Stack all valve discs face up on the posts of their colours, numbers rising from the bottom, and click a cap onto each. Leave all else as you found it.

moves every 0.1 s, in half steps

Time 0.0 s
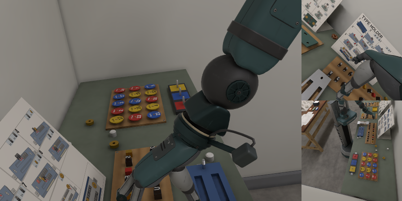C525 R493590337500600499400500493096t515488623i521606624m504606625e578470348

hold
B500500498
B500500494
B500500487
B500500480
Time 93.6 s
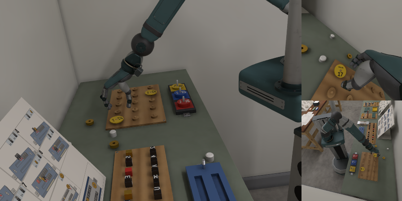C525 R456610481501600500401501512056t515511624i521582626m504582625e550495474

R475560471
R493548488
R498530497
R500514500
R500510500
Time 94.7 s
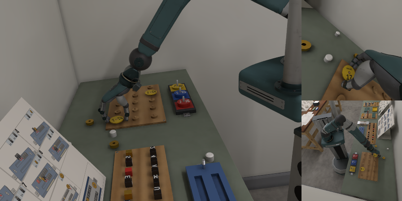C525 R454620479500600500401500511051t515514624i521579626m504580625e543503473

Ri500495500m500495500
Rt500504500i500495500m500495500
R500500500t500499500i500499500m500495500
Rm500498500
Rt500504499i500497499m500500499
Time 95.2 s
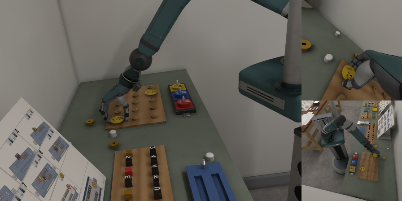C525 R454620479500600500401500511046t515515625i521577626m504575626e543503473

Rt500509499i500494499m500498499
R502496499t501511499i500492499m500497499
R500486500
R501466502t501510499i499492499m500496499
R507448508500502500500
R529442529500506500500
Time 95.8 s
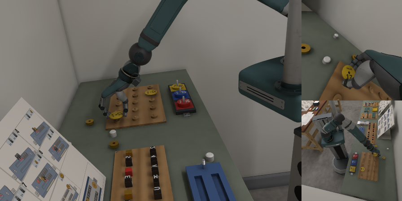C525 R455614480500600500401500511043t515517624i521575625m504574625e546499473

R555450553500512500500i500492499
R570470570500516500500
R577490577500516500500
R578500579500518500500
R579500581499520498500
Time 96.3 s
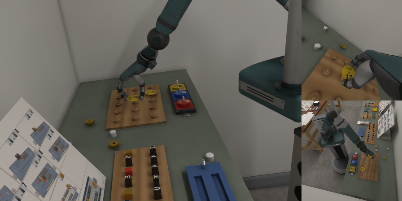C525 R472607496499600500403499524043t515517624i521575625m504574625e558489479

R580500583501520497500
R580500583501520497500
R580500583502522499500
R580500583500522500500
R581500584500524500500
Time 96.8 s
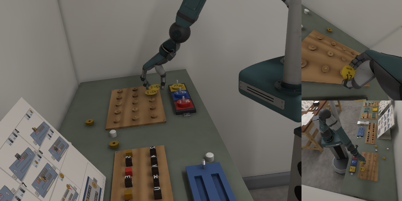C525 R493607516499600500409499542043t515517624i521575625m504574625e568483486

R581500584502524499500
R578502584502524499500
R576504580501524497500
R563510565499520498500
R544516546500514500500
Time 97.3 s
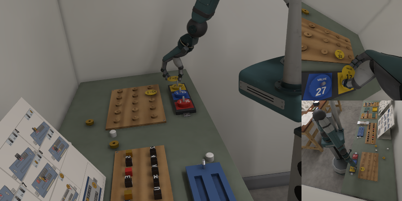C525 R512608534500600499420500560043t515517624i521575625m504574625e575481492

R523512526
hold
R503500505502500499500
hold
hold
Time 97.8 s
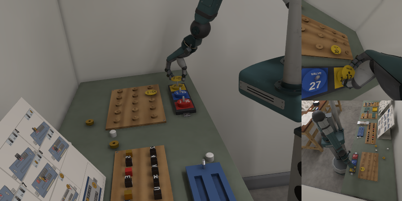C525 R515610537500600500422500562043t515517624i521575625m504574625e575482494

R501502502
R501504502
R501510502
R500514500
R500524500
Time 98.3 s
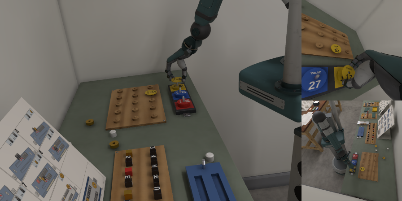C525 R515612538500600500422500562043t515517624i521575625m504574625e574483495

R500530500t500508499i500494499m500498500
R500528500t500503500i500498500m500499500
R500522500t500499500i500501500m500501500
R500512500t500497500i500503500m500504500
Rt500495500i500505500m500506500
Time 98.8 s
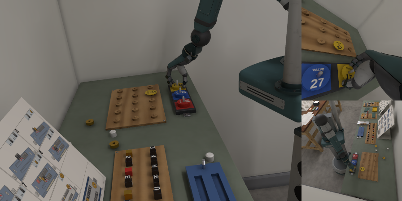C525 R515618538500600500422500562046t515515625i521577626m504576625e570486498

Rt500495500i500506500m500506500
Rt500498500i500504500
Ri500501500
hold
R502488499
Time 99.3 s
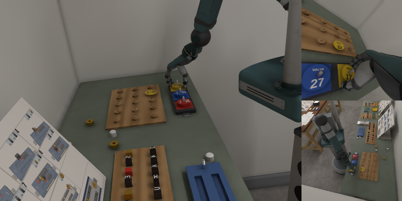C525 R515618538500600500422500562055t515511624i522582626m504582625e570486498

R502464499
R484450496500498500500
R452448489500492500500
R422462484500486500500
R408482479499484498500
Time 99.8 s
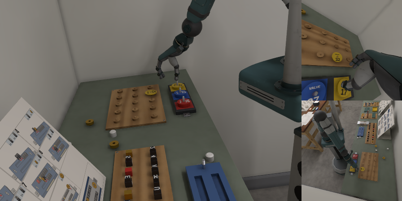C525 R504607536500600500418500557055t515511624i522582626m504582625e573483493

R405504478500484500500
R405522478500486500500
R423538481498490501500
R458552488
R487550494501498502500
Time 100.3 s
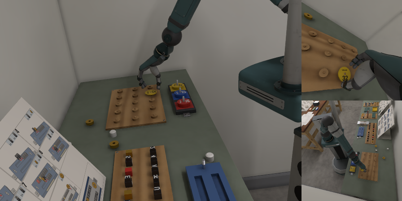C525 R486616532501600499413501549055t515512624i522582626m504582625e560492495

R498536497
R499520498
R500512500
R502506499
R502502499
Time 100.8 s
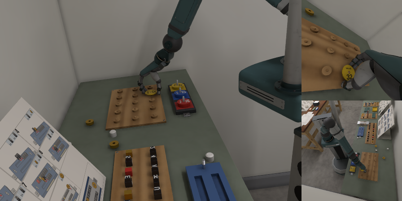C525 R486620532500600500413500549055t515512624i522582626m504582625e557495496

hold
hold
R500502500t500505500i500495500m500495500
hold
R500502500t500505500i500495500m500495500
Rt500504500i500494500m500495500
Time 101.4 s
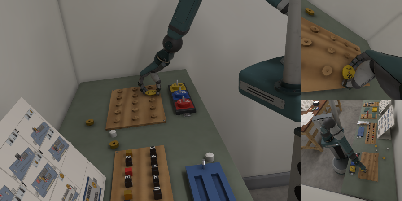C525 R486620532500600500413500549046t515516625i522577626m504577625e557495496

Rt500499500i500499500
R500500500500500500500t500502500i499498500m500501500
Rt500506499i499496499m500500499
Rt501511498i499494499m500498499
R500496500i500493499
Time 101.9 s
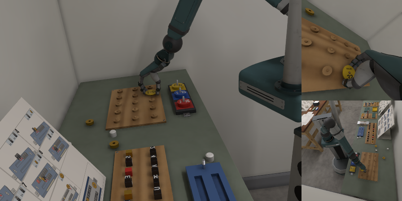C525 R486620532500600500413500549044t515517624i521576625m504576625e557495496

R500488500t500510499i500492499m500495500
R500472500
R505456501
R527446507500504500500t500511499
R554448512500508500500
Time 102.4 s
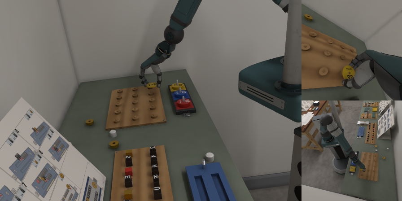C525 R489611532500600500414500550043t515517625i521575626m504575626e562490494

R575464516500512500500
R586484518500514500500
R590500521499514498500
R585506521499514498500
R566510516500510500500
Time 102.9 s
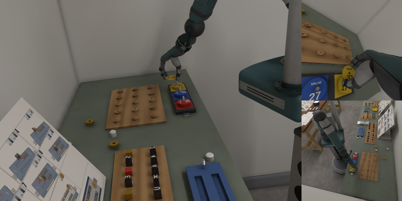C525 R511608536500600500420500560043t515517625i521575626m504575626e574482493

R544514511500508500500
R521512508
hold
R504500502
hold
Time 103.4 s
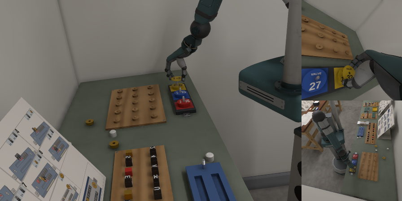C525 R515610537500600500422500562043t515517625i521575626m504575626e575482494

hold
R498502501
R498504501
R500508500
R500512500
R500520500
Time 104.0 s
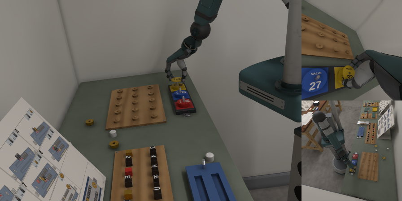C525 R514612538500600500422500562043t515517625i521575626m504575626e574483495

R500526500t501508499i500495499m500497499
R500526500t500503500i500498500m500499500
R502520499t500499500i500501500m500501500
R500510500t500497500i500503500m500503500
R500504500t500495500i500505500m500505500
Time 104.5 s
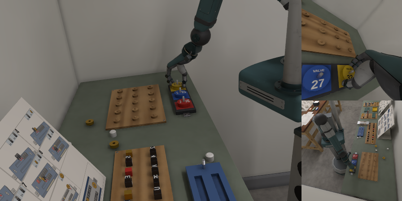C525 R514617537500600500422500562047t515515625i521577626m504577626e571486497

Rt500495500i500506500m500506500
Rt500497500i500503500m500504500
R502494499t500506500i500495500m500494500
R500470500498504501500t500511500i500489500m500495500
R495446496496508505500t500505500i500495500m500494500
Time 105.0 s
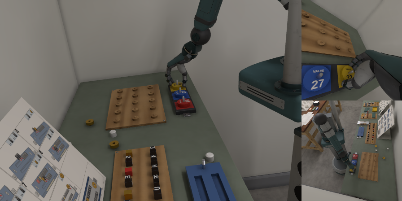C525 R514615537499600499422500563045t515516625i522576626m504577626e572485496

R472442473494504506500t500505500i500495500m500494500
R445454444494494506500t500502499m500498499
R424474429494488506500t501507499i499494499m500498499
R416492422492488507500t500502500i500498500m500499500
R415500418491488505500t500504499i500497499m500497500
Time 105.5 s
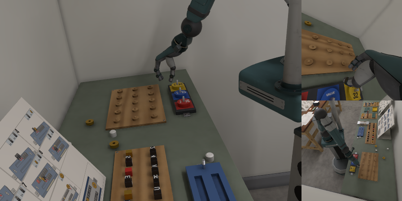C525 R500605524494600494420499560032t515523624i521569625m504572625e573481488

R414500416491488505500t500499500i500502500m500499500
R413500414492488507500
R415502413492490507500
R413500414491490505500
R413500414491492505500
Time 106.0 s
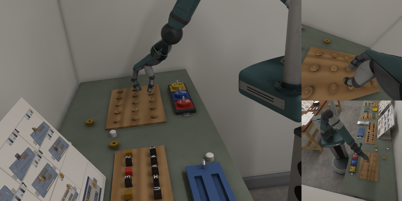C525 R478605504491599486414499551033t515523624i521571625m504571625e563486482

R414500416491492505500
R414500416491492505500
R416500415490494503500
R416500415492492502500
R414500416495490503500
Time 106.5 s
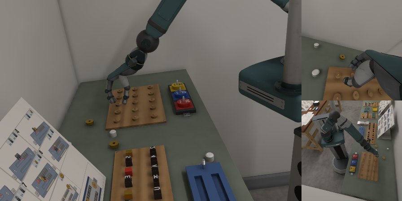C525 R456605482490597478411501545033t515523624i521571625m504571625e551494475

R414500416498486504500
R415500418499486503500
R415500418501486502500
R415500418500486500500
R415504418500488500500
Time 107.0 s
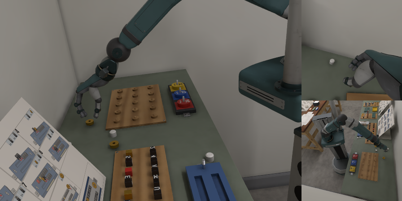C525 R433605462492597476406501533033t515523624i521571625m504571625e540507467

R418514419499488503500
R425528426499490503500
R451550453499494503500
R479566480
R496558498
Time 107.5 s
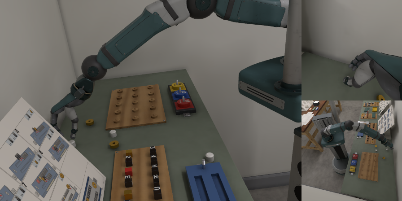C525 R418615447494597475404501527033t515523624i521571625m504571625e530527461

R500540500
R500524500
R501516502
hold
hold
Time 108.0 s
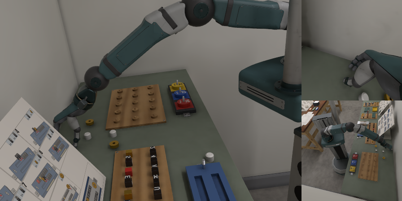C525 R418621447493597475404500527033t515523624i521571625m504571625e529531461

R500500500
hold
R500496500
R504472502
R509448507502498499500
R520454518509492499500
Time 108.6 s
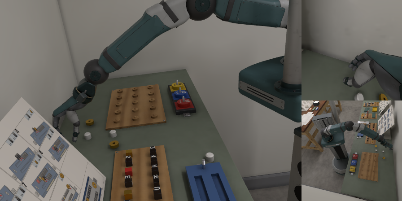C525 R419615448493597476403500526033t515523624i521571625m504571625e530527461

R534478529515486498500
R541492536517484497500
R540496535518482499500
R533504527520480498500
R524514521519480496500
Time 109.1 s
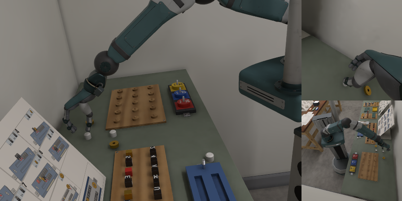C525 R428614456497600491400498509033t515523624i521571625m504571625e534517464

R519520516519480496500
R518524515517480497500
R511524510511488498500
R505528504
R500524500
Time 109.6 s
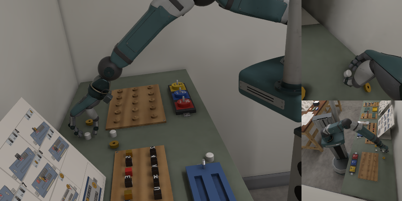C525 R431620459500600500400500498033t515523624i521571625m504571625e533518465

R500516500500500500500
hold
hold
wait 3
R499498498
hold
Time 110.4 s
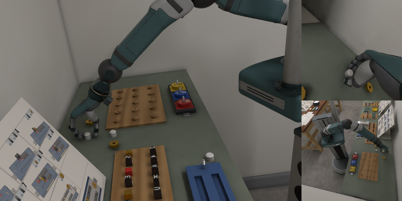C525 R431622459500600500400500498033t515523624i521571625m504571625e533519465

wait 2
R501500502
R500500504t500504500i500496500m500496500
hold
R501502502t500504500i500496500m500496500
Rt500504500i500496500m500496500
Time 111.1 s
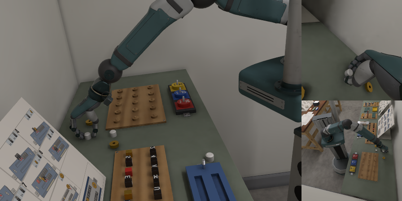C525 R431622459500600500400500498025t515527624i521567625m504567625e533519465

Ri500496500m500496500
Rt500503500i500496500m500496500
Rt500503500i500496500m500496500
Rt500504500i500495500m500496500
Rt500499500i500501500m500495500
